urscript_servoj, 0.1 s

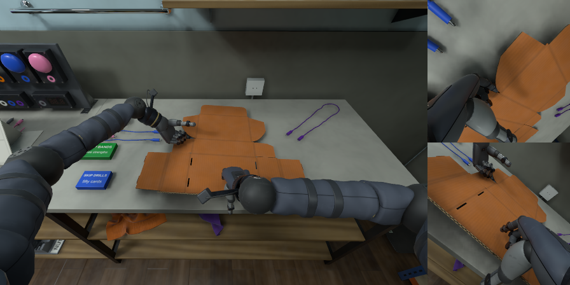R joints 67 25 -92 122 26 -80 84, 435 28 41, 4 10 -99, 95 30 7, 69, tips 15 -12 123, 15 102 125, 6 44 74, -10 40 66, -21 39 60. L joints 63 42 -67 60 114 -65 90, 652 195 67, 7 -98 -16, -19 -17 97, 63, tips 15 9 124, 15 -93 126, 6 -44 74, -10 -40 66, -21 -39 60. Torso joints 630. Base. Head 10 45. Camera 130 15 563, 69 12 -71, 18 -98 0
servoj([1.1736, 0.4356, -1.6143, 2.1307, 0.4545, -1.4031, 1.4729]) # right
rq_move(70) # right
set_thumb([0.015, -0.012, 0.123]) # right
set_index([0.015, 0.102, 0.125]) # right
set_middle([0.006, 0.044, 0.074]) # right
set_ring([-0.010, 0.040, 0.066]) # right
set_little([-0.021, 0.039, 0.060]) # right
servoj([1.0958, 0.7319, -1.1753, 1.0519, 1.9825, -1.1308, 1.5785]) # left
rq_move(89) # left
set_thumb([0.015, 0.009, 0.124]) # left
set_index([0.015, -0.093, 0.126]) # left
set_middle([0.006, -0.044, 0.074]) # left
set_ring([-0.010, -0.040, 0.066]) # left
set_little([-0.021, -0.039, 0.060]) # left
set_torso([0.630])
set_base([0.000, 0.000, 0.0000])
set_head([0.1780, 0.7889])

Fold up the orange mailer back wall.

servoj([1.1862, 0.3983, -1.6041, 2.0449, 0.5980, -1.3670, 1.3809]) # right
set_index([0.015, 0.106, 0.123]) # right
rq_move(91) # left
set_thumb([0.015, 0.010, 0.124]) # left
set_index([0.015, -0.091, 0.127]) # left
set_ring([-0.010, -0.040, 0.065]) # left
set_base([0.000, 0.000, 0.0004])
